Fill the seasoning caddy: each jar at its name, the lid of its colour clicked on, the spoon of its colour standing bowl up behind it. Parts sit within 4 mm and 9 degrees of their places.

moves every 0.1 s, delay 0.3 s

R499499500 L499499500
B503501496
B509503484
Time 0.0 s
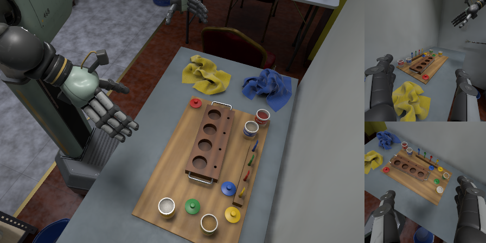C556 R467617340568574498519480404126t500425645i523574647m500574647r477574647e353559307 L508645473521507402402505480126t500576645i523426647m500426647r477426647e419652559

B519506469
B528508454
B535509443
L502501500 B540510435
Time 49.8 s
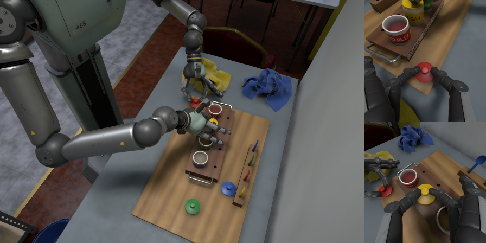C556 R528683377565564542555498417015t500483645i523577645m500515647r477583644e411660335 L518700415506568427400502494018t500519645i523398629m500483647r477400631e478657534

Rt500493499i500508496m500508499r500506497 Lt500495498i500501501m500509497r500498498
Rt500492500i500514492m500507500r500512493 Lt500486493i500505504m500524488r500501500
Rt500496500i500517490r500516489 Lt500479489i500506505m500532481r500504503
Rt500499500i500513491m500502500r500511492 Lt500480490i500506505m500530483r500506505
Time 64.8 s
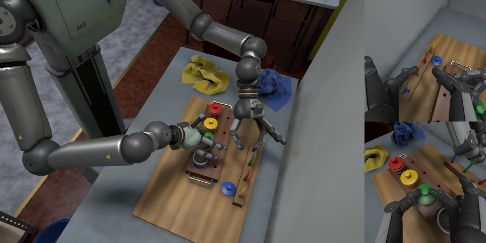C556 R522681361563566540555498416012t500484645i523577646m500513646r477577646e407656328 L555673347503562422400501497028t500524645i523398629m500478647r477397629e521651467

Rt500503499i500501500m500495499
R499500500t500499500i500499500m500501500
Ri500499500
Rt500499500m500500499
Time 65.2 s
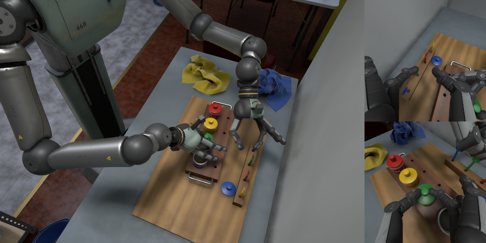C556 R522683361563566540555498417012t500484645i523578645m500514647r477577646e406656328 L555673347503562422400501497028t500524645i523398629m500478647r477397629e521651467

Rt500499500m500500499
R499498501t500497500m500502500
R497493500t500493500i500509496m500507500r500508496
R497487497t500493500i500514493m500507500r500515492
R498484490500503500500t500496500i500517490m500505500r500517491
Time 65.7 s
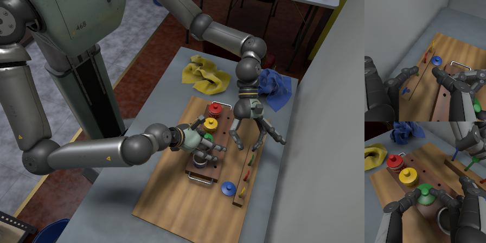C556 R522683361563567540555499416017t500482645i523577646m500516646r477577646e406656328 L555673347503562422400501497028t500524645i523398629m500478647r477397629e521651467

R502483482500508500500t500499500i500516489m500501500r500515490
R507490475500512501500i500512491r500511492
R513496469500515501500i500509493r500508493
R516500467499517501500r500505495
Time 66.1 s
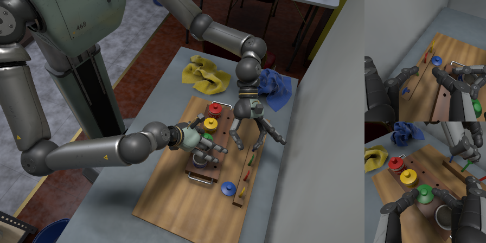C556 R522678358564567538552499414028t500476645i523591638m500522646r477592638e406654326 L555673347503562422400501497028t500524645i523398629m500478647r477397629e521651467

R515501468499518501500
R514504470499518501500i500501499r500504496
R513508472499518501500r500504496
R512515474499517502500
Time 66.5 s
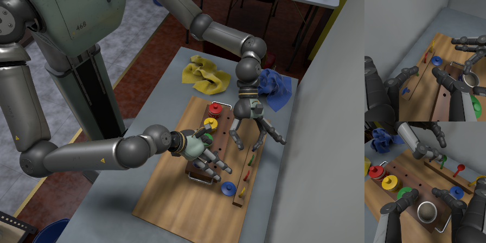C556 R528677344570568522531499405027t500477645i523602630m500521646r477599633e408654326 L555673346503562422400501497028t500524645i523398629m500478647r477397629e521651467

R510521478499516502500
R508521483499515501500
R505519488499512500500
R503514491499509500500r500504496
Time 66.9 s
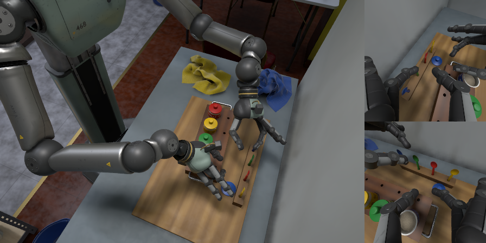C556 R534682331572569503506499400027t500477645i523602629m500521646r477598633e410655329 L555673347503562422400501497028t500524645i523398629m500478647r477397629e521651467

R503510493500507500500r500506494
R502506496500504500500
R501504498500503500500
R500502499r500504496
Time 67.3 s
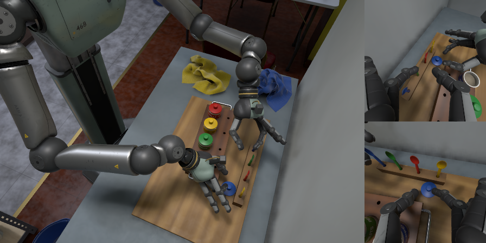C556 R537690325571570491488499401027t500477645i523602629m500521646r477598633e410658331 L555673347503562422400501497028t500524645i523398629m500478647r477397629e521651467

hold
hold
hold
hold
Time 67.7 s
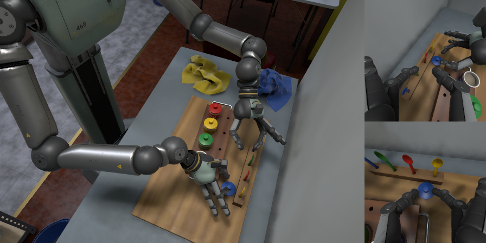C556 R538691324570570489485499401027t500477645i523602629m500521646r477599633e410658332 L555673347503562422400501497028t500524645i523398629m500478647r477397629e521651467

R502506500r500504496e503497498
R505512499t500502500m500499500
R506514498499500500500t500505500m500496500
R506513500
R503509500t500505500m500496500
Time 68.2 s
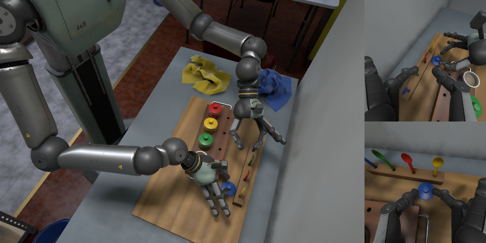C556 R539695324570570489486499401026t500477645i523602629m500521646r477598633e410658332 L555673347503562422400501497028t500524645i523398629m500478647r477397629e521651467

R501504500t500505500m500496500
Rt500505500m500496500
Rt500505500m500496500
Rt500501500m500499500
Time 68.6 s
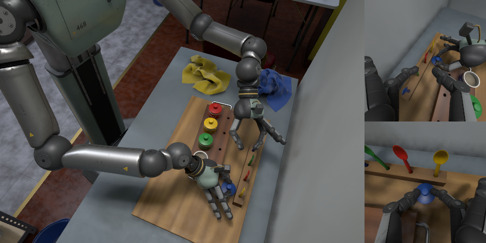C556 R541698323570570489486498401017t500482645i523602629m500517646r477598633e412658332 L556673347503562422400501497028t500524645i523398629m500478647r477397629e521651467

Rt500509496i500498502m500485494r500503497
Rt500518491i500494505m500472485r500500499
Rt500525486m500463477r500497502
R499498501i500494505m500465479r500496503
R499492501t500524487i500494505m500465479r500496503
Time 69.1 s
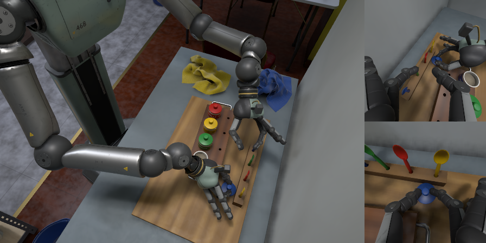C556 R541698323571570489486498401013t500484645i523602630m500515646r477598634e412658333 L555673347503562422400501497028t500524645i523398629m500478647r477397629e521651467

R498483501t500519491i500494505m500471485r500497502
R494470505500495500500t500513495i500493505m500480491r500498502
R488461510501489500500t500510496i500494504m500483493e501491489
R482457516501485500500t500512495i500497502m500481492e499488485
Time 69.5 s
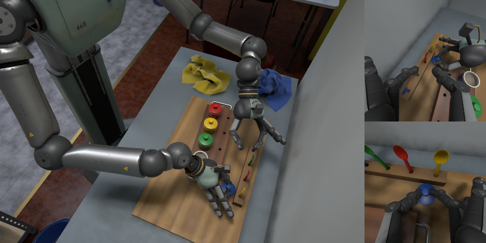C556 R541697324570570488486498401011t500486644i523595636m500514646r477590640e412658332 L556673346503562422400501497028t500524645i523398629m500478647r477397629e521651467

R477461520500483500500t500515494i500497501m500477490e496488485
R471473525500482500500t500517492i500498501m500474487r500498501
R466487529501482500500t500520490i500497502m500470484
R468496527501485500500t500522489i500495503m500467482
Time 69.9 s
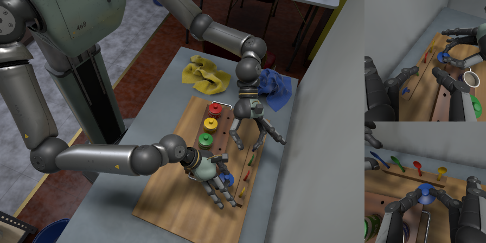C556 R534679330571570502505498400012t500485644i523588640m500514646r477588641e410654327 L555673347503562422400501497028t500524645i523398629m500478647r477397629e521651467

R474498523501488500500t500524487i500496502m500464478r500498501
R481501517500491500500i500499500m500465479r500498501
R488503511500494500500t500519491i500499500m500472485r500497501
R493506506t500513495i500496502m500480491r500496502
